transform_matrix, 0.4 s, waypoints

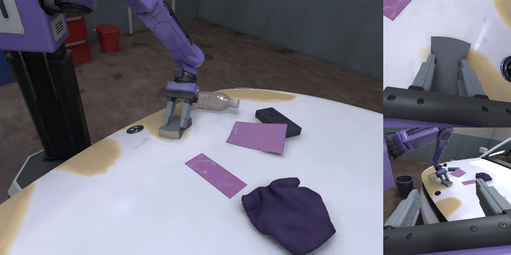R 451 -62 1145, -26 96 -7, 91 27 32, 94. L 324 557 832, 69 -18 -70, -44 -87 -22, 40. Camera 925 529 1304, -77 10 -63, 6 99 9
right matrix: -0.331 0.908 -0.257 0.451 -0.020 0.265 0.964 -0.062 0.943 0.325 -0.070 1.145; gripper: 0.094
left matrix: 0.571 -0.441 0.692 0.324 -0.458 -0.871 -0.177 0.557 0.681 -0.216 -0.700 0.832; gripper: 0.040

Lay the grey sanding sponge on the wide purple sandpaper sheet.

right matrix: -0.331 0.908 -0.257 0.452 -0.020 0.266 0.964 -0.061 0.943 0.324 -0.070 1.145
left matrix: 0.574 -0.445 0.687 0.332 -0.460 -0.870 -0.180 0.527 0.678 -0.213 -0.704 0.832; gripper: 0.038
